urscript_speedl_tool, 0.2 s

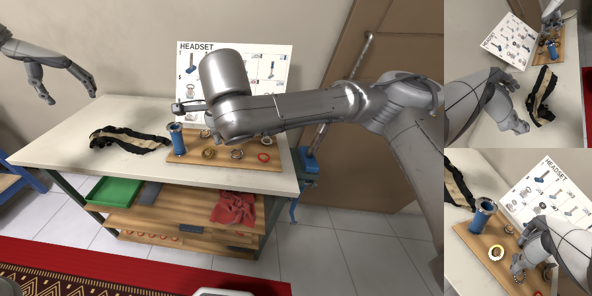R -19 306 390, 5 100 3, -16 -2 99, 11, tips 16 31 122, 18 71 124, 7 47 80, -11 44 71. L -434 214 457, 0 100 0, -82 0 -57, 81, tips 11 -2 134, 25 -100 136, 7 -100 135, -11 -100 131. Base. Head 5 42. Camera 391, 0 67 74, 100 0 0

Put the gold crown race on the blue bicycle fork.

speedl(in_tool([0.027, -0.007, 0.029, -0.12, -0.26, -0.41]), a=5) # right
rq_move(192) # right
set_thumb([-0.006, -0.035, 0.000]) # right
set_index([-0.002, 0.034, 0.001]) # right
set_middle([0.000, 0.000, 0.000]) # right
set_ring([0.000, 0.000, 0.000]) # right
speedl(in_tool([0.000, 0.000, 0.000, 0.00, 0.00, 0.00]), a=5) # left
rq_move(55) # left
set_thumb([0.000, 0.000, 0.000]) # left
set_index([0.000, 0.000, 0.000]) # left
set_middle([0.000, 0.000, 0.000]) # left
set_ring([0.000, 0.000, 0.000]) # left
set_base([0.000, 0.000, 0.00])
set_head([0.00, 0.00])
